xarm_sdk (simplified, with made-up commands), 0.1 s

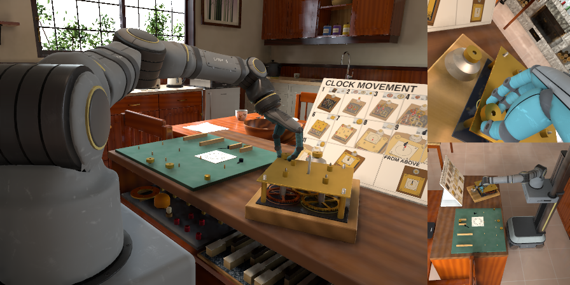R 598 75 99, 1 1 -100, 18 -98 0, 16, tips 11 22 104, 20 52 105, 5 50 106. Base. Camera -28 -344 323, 65 71 -26, 74 -67 1
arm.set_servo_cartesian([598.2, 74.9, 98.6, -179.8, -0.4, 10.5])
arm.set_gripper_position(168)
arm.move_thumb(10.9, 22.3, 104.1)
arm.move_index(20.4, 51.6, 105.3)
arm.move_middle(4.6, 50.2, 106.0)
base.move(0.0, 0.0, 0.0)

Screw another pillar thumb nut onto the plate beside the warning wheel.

arm.set_servo_cartesian([598.5, 76.0, 98.6, -179.9, -0.2, 10.7])
arm.set_gripper_position(12)
arm.move_thumb(16.9, 39.3, 100.1)
arm.move_index(18.5, 42.7, 102.4)
arm.move_middle(4.4, 39.9, 101.1)
base.move(-0.1, 0.1, 0.0)
